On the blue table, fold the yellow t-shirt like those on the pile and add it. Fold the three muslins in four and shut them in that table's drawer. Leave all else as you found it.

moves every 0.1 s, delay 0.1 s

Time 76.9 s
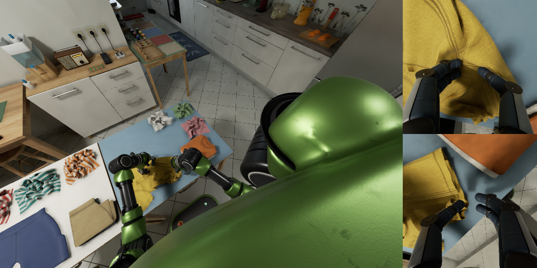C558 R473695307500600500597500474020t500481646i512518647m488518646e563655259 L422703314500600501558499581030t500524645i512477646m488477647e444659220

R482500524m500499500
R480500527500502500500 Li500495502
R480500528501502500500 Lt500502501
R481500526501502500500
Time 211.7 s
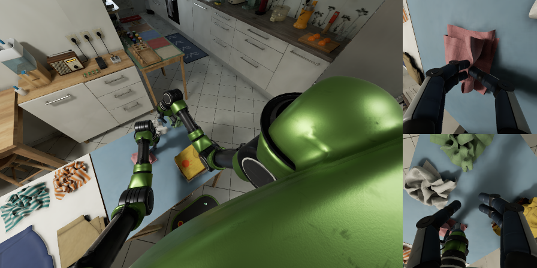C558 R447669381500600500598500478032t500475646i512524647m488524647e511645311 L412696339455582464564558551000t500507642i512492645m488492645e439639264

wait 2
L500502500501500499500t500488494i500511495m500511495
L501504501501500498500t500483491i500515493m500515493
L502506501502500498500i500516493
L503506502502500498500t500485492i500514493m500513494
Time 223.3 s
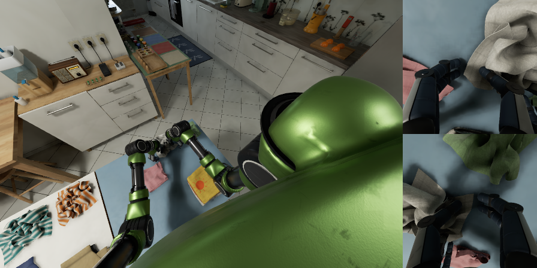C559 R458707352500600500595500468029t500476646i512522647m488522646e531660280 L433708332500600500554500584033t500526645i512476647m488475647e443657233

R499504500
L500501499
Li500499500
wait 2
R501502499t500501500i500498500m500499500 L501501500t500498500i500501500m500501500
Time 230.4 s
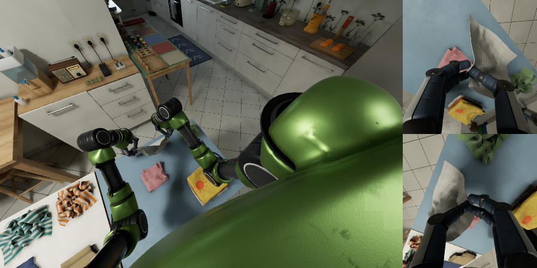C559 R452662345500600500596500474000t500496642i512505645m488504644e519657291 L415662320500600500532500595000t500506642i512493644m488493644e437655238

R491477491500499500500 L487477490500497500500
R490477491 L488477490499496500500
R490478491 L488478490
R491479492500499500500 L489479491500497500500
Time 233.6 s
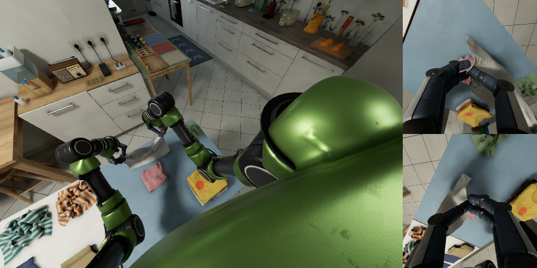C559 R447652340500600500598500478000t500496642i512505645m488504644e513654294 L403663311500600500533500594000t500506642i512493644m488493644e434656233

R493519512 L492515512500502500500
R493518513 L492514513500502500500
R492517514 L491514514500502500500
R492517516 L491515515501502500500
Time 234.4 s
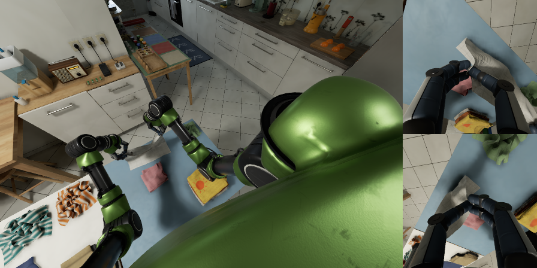C559 R442665350500600499598500478000t500496642i512505645m488504644e513654295 L397674320500600500538500593000t500506642i512493644m488493644e431654237

R489514519 L489512518
R489513518 L489511518500502500500
R489512519 L489511518
R489512519 L489510518
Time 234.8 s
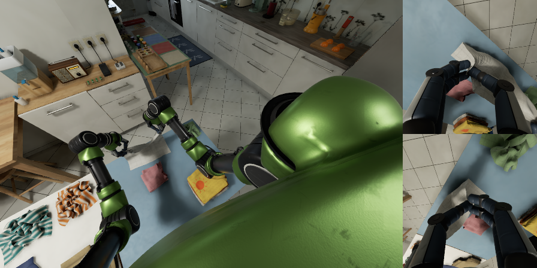C559 R438670356500600500598500478000t500496642i512505645m488504644e511652298 L393678326500600500539500592000t500506642i512493644m488493644e429652241

R488512520 L488510519501501500500
R487511521 L487509520501502500500
R487511521 L487509520
R488509520 L488508519
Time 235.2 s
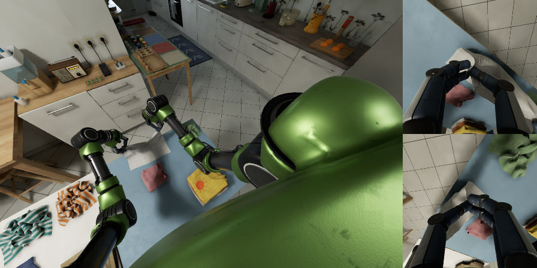C559 R434674362500600500598500478000t500496642i512505645m488504644e508650302 L389681332500600500541500591000t500506642i512493644m488493644e425649246

R491508517 L491506516500501501500
R493506514 L493505512500502501500
R496504508 L496502507
L498501503501501500500
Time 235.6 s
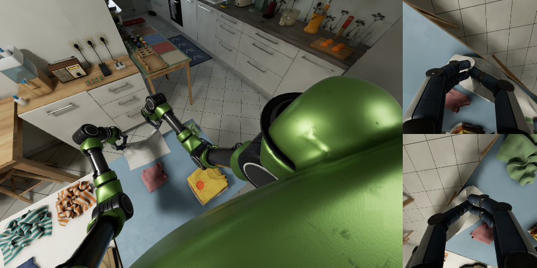C558 R430674372500600499598500478000t500496642i512505645m488504644e505643309 L385681342500600500542500591000t500506642i512493644m488493644e423642253

hold
hold
L501499499
hold
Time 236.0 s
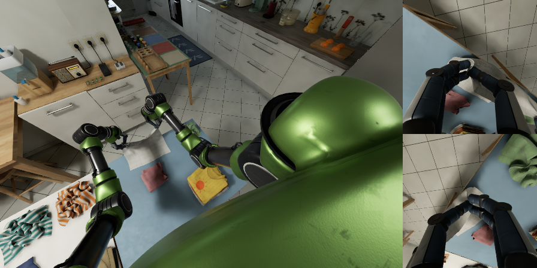C558 R429674373500600500598500478000t500496642i512505645m488504644e505643310 L384682343500600500543500590000t500506642i512493644m488493644e422642254

R502500497 L502499498
R504500494 L503499495500501500500
R506501489 L504500492500502500500
R509501485 L505500489
R511503482500501500500 L506501487500502500500
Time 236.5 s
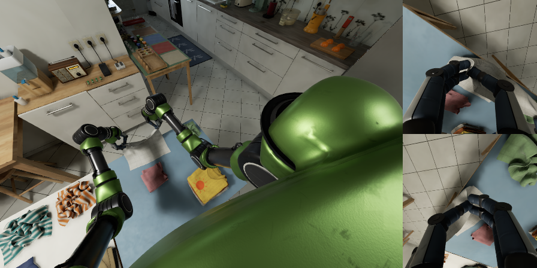C558 R430675372500600500598500478000t500496642i512505645m488504644e506644308 L385682342500600500544500590000t500506642i512493644m488493644e423642253

R512504480 L507501485500502500500
R512504480 L507500485500503500500
R512504480500501500500 L507501485
R512505481 L507502486500502500500
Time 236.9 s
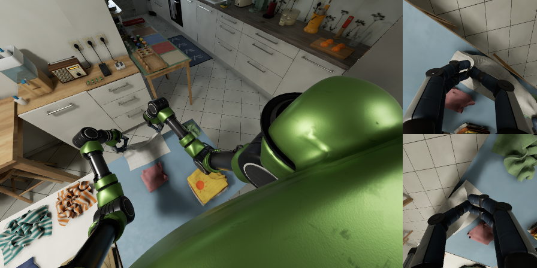C559 R434679363500600500597500477000t500496642i512505645m488504644e510651301 L387685334500600501546500589000t500506642i512493644m488493644e424648247

R511506482 L507503486500503500500
R510508482 L507505486499503500500
R510509483500501500500 L506506487499503500500
R510511484 L506509487500503500500
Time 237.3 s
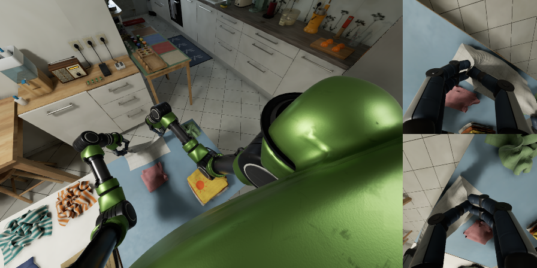C559 R437682357500600500597500476000t500496642i512505645m488504644e514654296 L389686330500600500549500587000t500506642i512493644m488493644e426650243

R510512484 L506511487500503500500
R510513485500501500500 L506511487500503500500
R509514485 L506512488500503500500
R509515486 L505512488500503500500
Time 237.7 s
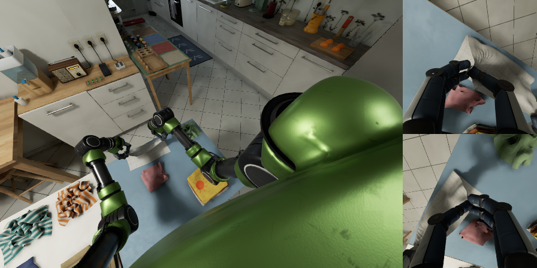C559 R440685353499600500597500476000t500496642i512505645m488504644e518656291 L391689327500600500552500586000t500506642i512493644m488493644e428652240

R509517486500501500500 L505512488500503500500
R509518486 L505513488500503500500
R508519486500501500500 L505513489500503500500
R508519488500501500500 L505514490500503500500
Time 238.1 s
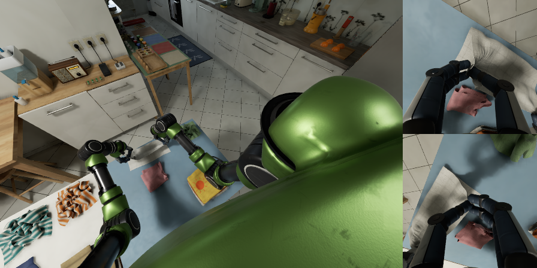C559 R443691348500600500597500474000t500496642i512505645m488504644e522658287 L392694322500600500555500584000t500506642i512493644m488493644e430654237

R507519489 L504514491500503500500
R506518491500501500500 L503513492500503500500
R505517493 L502512493
R504515494 L502512494
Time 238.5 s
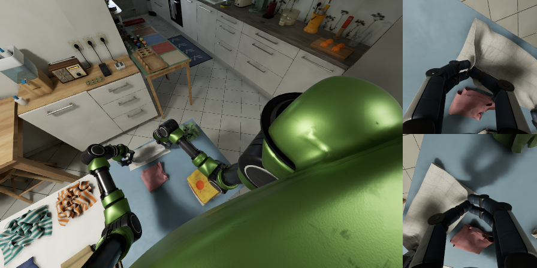C559 R445698344500600500596500473000t500496642i512505645m488504644e526659283 L393699320500600500558500582000t500506642i512493644m488493644e431655234

R504514495 L502512494500501500500
R503512495 L501510495
R503510496 L501508496
R502507497 L500505497500501500500
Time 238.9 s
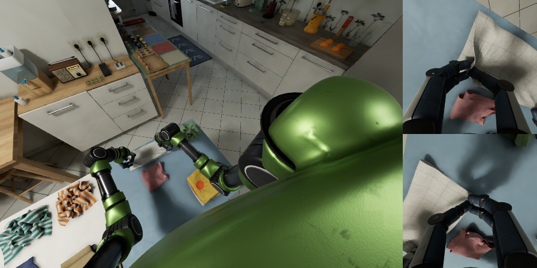C559 R446703343500600500596500473000t500496642i512505645m488504644e528660281 L394703318500600500559500581000t500506642i512493644m488493644e432656232

hold
R501502499 L500501499
hold
hold
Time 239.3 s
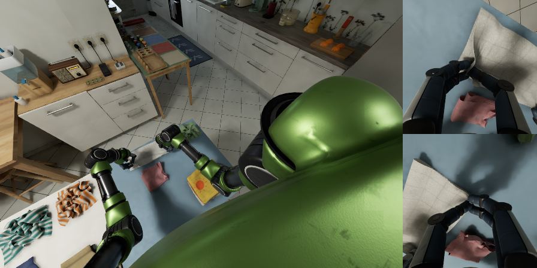C559 R446704342500600500596500473000t500496642i512505645m488504644e528660281 L394705317500600500560500580000t500506642i512493644m488493644e432656232

hold
R501500499 L501500498500501500500t500493497i500506498m500506498
R502501498t500502499i500497499m500499500 L501501497500502500500t500492497i500507498m500507498
R502502498t500496502i500502501m500504502 L500502496500503500500t500496499i500504499m500504499
R503502497t500490503i500508502m500509503 L499502495500503500500t500503502i500498501m500498501
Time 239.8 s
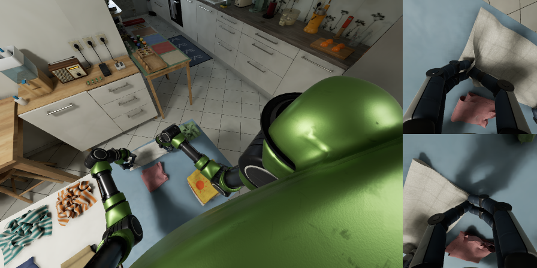C559 R446705342500600500596500473000t500496642i512505645m488504644e528660280 L394705317500600500560500580000t500506642i512493645m488493645e432656232

R504501497t500489503i500509502 L498502495501504501500t500508503i500493502m500493502
R505500497i500506501m500506501 L497501494501504501500t500510503i500491502m500491502
R506499498t500495501i500504500m500505500 L496500494500505500500t500509502
R507499498t500497500i500503500m500504500 L495500493500505500500
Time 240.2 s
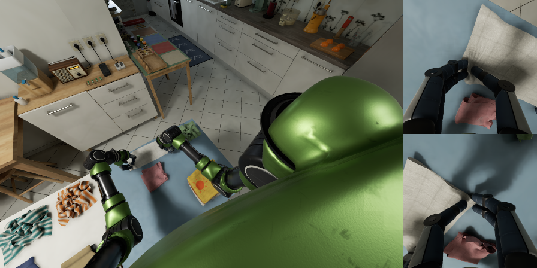C559 R448706341500600500596500473010t500486645i512513647m488512647e529660280 L393706316500600500564500577008t500513645i512488646m488488646e432656231

R509499498t500497500i500503500m500504500 L494500493500505500500t500504500i500496500m500496500
R510499498t500497500i500504500m500504500 L493499492500504500500t500503500m500496500
R512496498 L491499491500503500500i500497500
R513493497t500497500i500503500m500503500 L491498490t500502500i500497500
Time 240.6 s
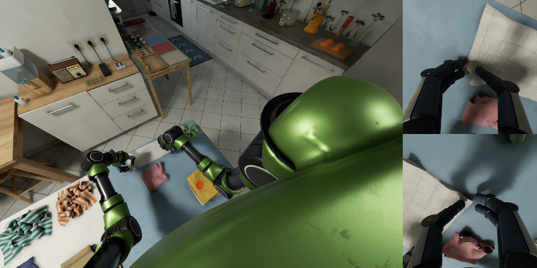C559 R450705341500600500596500473018t500482646i512516647m488517647e531660278 L391706314500600500568500574019t500519646i512483647m488483647e431656231

R514488498 L490498490i500498500m500499500
R515484498t500497500i500503500m500503500 L489498490t500502500i500498500m500498500
R516481500m500502500 L491498491
R517480502 L493497493t500503500i500498500m500497500
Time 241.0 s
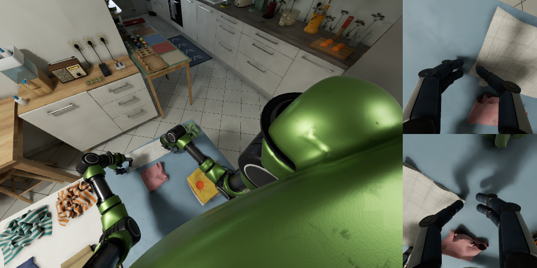C559 R454702340499600500596501473024t500479646i512519647m488520647e533661277 L387706310500600500569500573024t500521646i512480647m488480647e430656231

R518480506 L495494496500502500500t500502500
R519481509 L496490500500504500500t500503500i500497500m500497500
R521481513500499500500 L496485504500506500500
R523481515t500499500i500501500m500501500 L496482507500506501500t500502500i500497500m500497500
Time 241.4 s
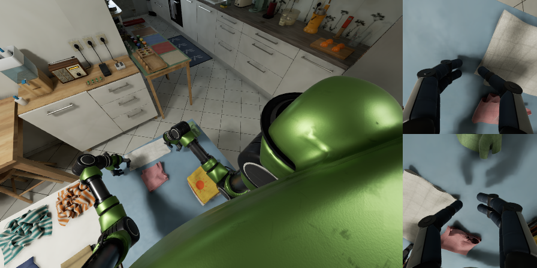C559 R460696342499600500596501473026t500478646i512521647m488521647e535661276 L385704309500600500570499571029t500524646i512478647m488478647e429656231

R525480518 L496482508500506500500
R528479519500499499500m500501500 L496484510500506500500t500501500
R530479521 L498488512500507500500
R531479522500499500500t500499500i500501500m500501500 L501493515500507500500t500501500
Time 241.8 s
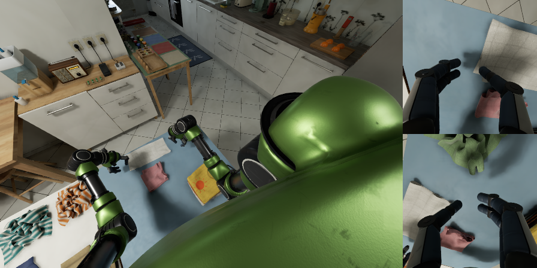C559 R468690347499600500597501474028t500477646i512522647m488522647e535661277 L384699312500600500575500566034t500526646i512475647m488475647e426654234

R531479523500499500500 L505496518500508500500
R532480522 L507498520500508500500
R531480522 L508497520500508500500
R531481522500499499500m500501500 L508498517500508500500
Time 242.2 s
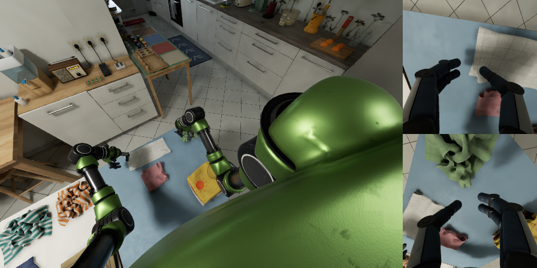C559 R478683355499600500597501475029t500476646i512523647m488523647e534660281 L384697317500600500580500559035t500526646i512475647m488475647e424651239

R529482521 L506498511
R527483520501498500500
R525485517
R522486515t500499500i500501500
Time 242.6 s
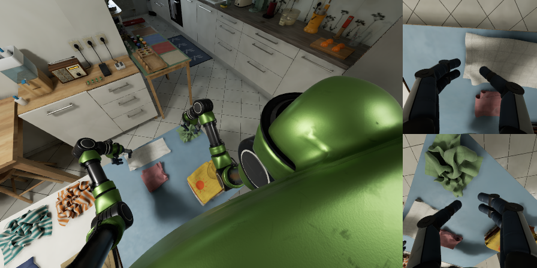C559 R487677362500600500597500476030t500476646i512523647m488523647e534660286 L386697322500600500584500554035t500526646i512475647m488475647e423649243

R519488512500499499500
R515490510
R509493506
hold
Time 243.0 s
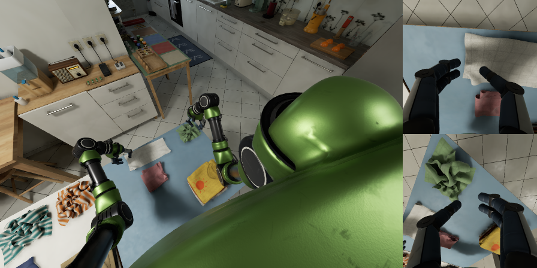C559 R494673367500600500597500478031t500475646i512524647m488523647e534659290 L386697322500600500584500554035t500526646i512475647m488475647e423649243

R502499500
hold
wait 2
L501504499
L501509499
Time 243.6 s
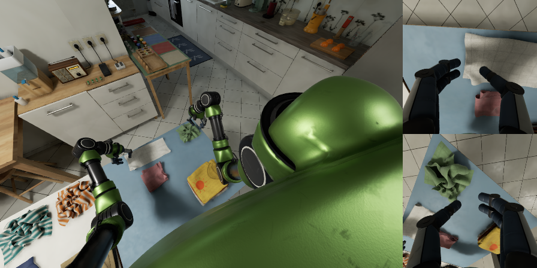C559 R495672368500600500597500478031t500475646i512524647m488523647e534659291 L386697322500600500584500554035t500526646i512475647m488475647e423650243

R500499499 L502515499
L503518499
L503519499
L502518499
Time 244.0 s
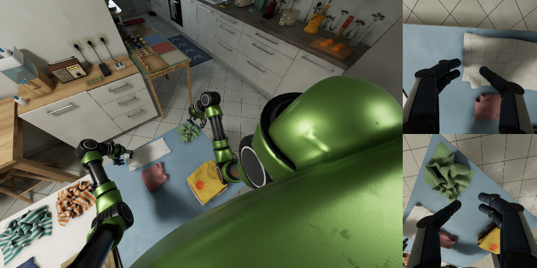C559 R495672368500600500597500478031t500475646i512524647m488523647e534658291 L387701322500600500584500554035t500526646i512475647m488475647e423650243

L501515499
L501511499
L501508499
L501506499t500499500i500501500m500501500
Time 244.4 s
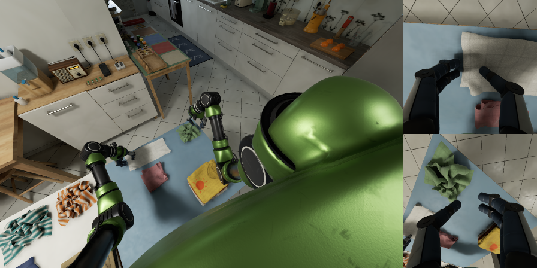C559 R495672368500600500597500478031t500475646i512524647m488523647e534658291 L387706322500600500584500554035t500526646i512475647m488475647e423650242

L502504500t500495499i500504499m500504499
L503502501t500496500i500504500m500504500
L504501501t500497499i500503499m500503499
L504501501t500494498i500505499m500505499
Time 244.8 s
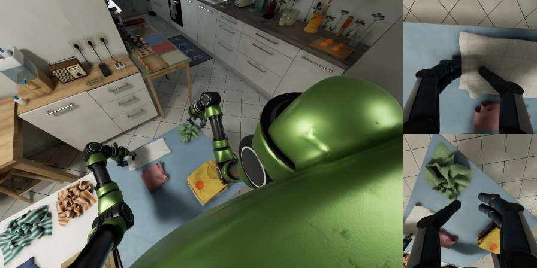C559 R495672368500600500597500478031t500475646i512524647m488523647e534658291 L388708322500600500584499554029t500524645i512478647m488477647e423650243

L503501501t500499500i500501500m500501500
L503500501t500496499i500504499m500504499
L503500501t500492498i500507498m500507498
L503500501t500489496i500509497m500509497
